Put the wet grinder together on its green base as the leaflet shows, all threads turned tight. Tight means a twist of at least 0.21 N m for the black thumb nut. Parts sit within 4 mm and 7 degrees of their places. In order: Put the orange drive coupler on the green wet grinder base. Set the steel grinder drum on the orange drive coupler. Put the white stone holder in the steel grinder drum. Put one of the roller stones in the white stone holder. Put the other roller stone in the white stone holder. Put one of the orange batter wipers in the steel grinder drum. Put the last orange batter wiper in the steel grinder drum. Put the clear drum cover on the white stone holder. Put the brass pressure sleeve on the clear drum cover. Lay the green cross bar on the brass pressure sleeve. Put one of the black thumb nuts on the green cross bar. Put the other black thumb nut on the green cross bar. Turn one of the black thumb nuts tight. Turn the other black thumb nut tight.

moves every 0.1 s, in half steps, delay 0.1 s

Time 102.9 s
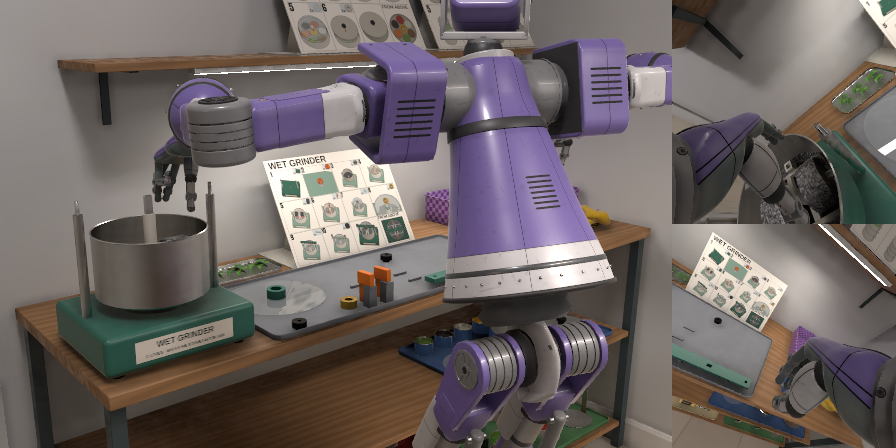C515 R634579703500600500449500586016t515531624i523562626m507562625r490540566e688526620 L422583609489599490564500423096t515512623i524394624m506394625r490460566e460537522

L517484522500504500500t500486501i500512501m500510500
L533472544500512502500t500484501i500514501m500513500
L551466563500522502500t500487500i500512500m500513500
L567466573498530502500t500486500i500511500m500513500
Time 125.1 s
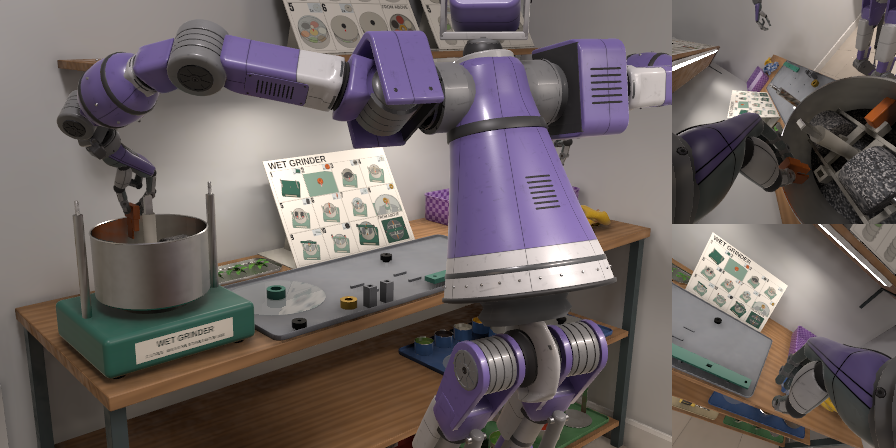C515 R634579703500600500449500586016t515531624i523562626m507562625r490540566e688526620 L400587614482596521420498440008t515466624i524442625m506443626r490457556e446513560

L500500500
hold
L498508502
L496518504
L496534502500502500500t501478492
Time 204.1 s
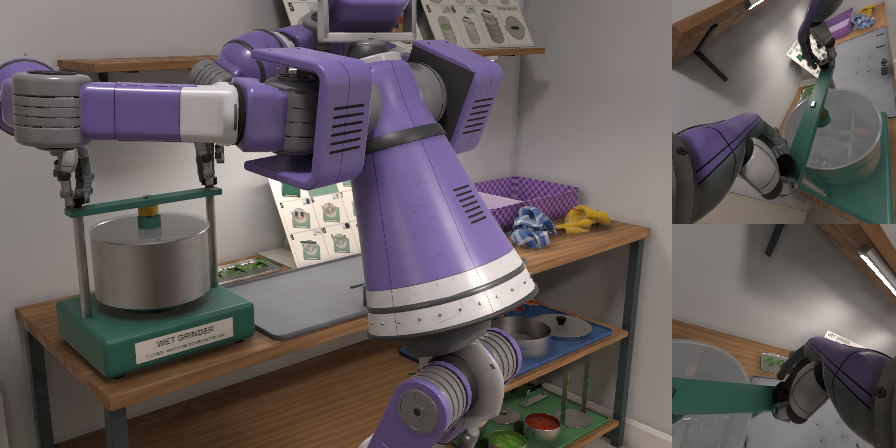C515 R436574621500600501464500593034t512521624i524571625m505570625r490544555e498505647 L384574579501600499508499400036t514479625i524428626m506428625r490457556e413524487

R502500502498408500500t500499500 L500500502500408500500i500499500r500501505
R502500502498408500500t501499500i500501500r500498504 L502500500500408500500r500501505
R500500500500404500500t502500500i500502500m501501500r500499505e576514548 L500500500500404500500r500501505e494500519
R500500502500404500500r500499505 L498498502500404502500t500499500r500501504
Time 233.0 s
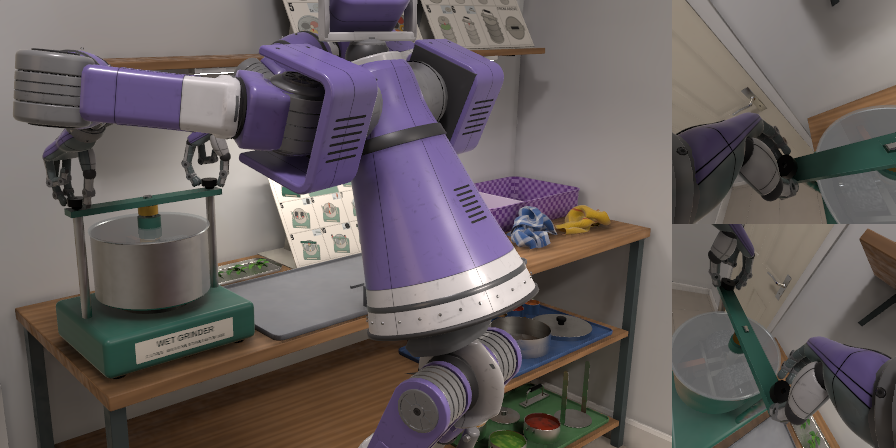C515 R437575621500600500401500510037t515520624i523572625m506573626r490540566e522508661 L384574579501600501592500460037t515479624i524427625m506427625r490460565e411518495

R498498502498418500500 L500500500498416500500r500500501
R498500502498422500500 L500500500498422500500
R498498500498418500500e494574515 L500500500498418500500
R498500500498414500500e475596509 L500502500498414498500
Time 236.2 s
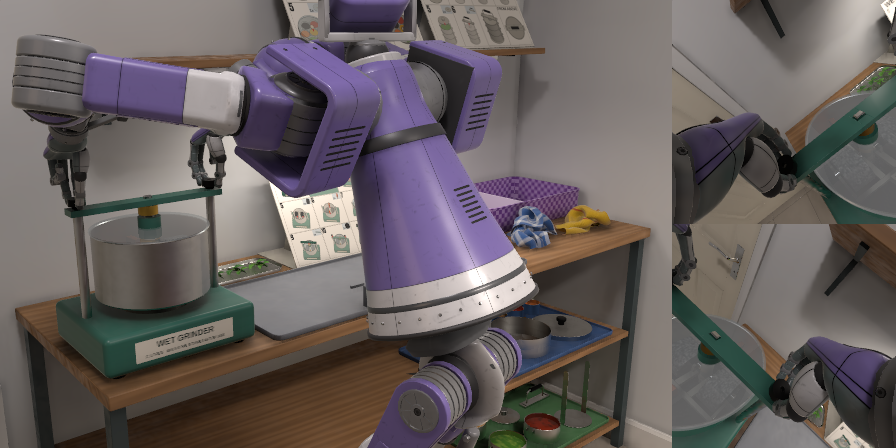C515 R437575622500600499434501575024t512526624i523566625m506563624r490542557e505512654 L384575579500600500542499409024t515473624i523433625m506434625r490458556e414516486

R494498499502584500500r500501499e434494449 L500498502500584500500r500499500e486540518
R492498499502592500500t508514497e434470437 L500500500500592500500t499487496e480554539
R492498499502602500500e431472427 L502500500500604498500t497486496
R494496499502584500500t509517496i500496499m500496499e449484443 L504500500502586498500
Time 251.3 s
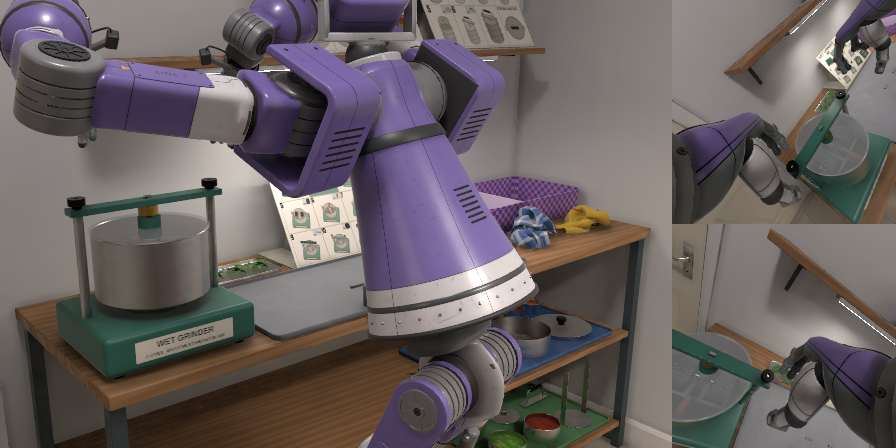C515 R447552608500600501451500587056t514511625i524582625m507582625r490540566e505492645 L395544565501600500521500402054t515488624i524418625m506418625r490460566e420517474

hold
hold
hold
hold
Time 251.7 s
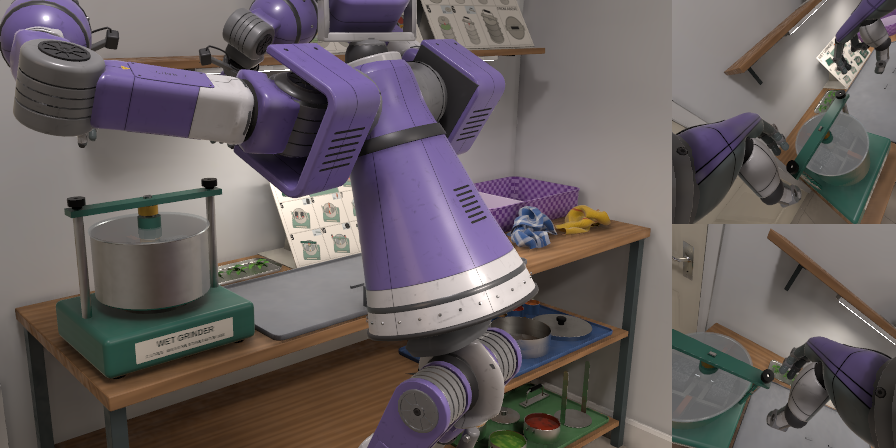C515 R447552608500600501451500587056t514511625i524582625m507582625r490540566e505492645 L395544565501600500521500402054t515488624i524418625m506418625r490460566e420517474

done
